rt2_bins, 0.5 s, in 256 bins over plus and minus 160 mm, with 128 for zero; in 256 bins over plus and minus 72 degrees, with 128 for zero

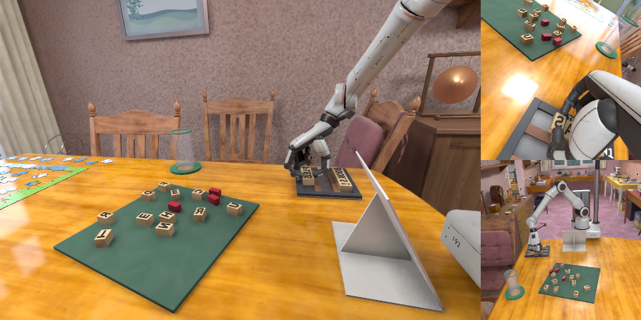R 427 -395 32, -10 18 -98, 99 4 -10, 16, tips 24 40 155, 24 91 157, 9 64 89, -15 61 80, -31 59 72. Base. Camera 471 361 376, 23 -91 -35, -97 -23 -4

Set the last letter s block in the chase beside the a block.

0 127 126 121 128 119 128 253 128 128 128 128 128 128 128 128 128 128 128 128 128 128 128 128 128 128
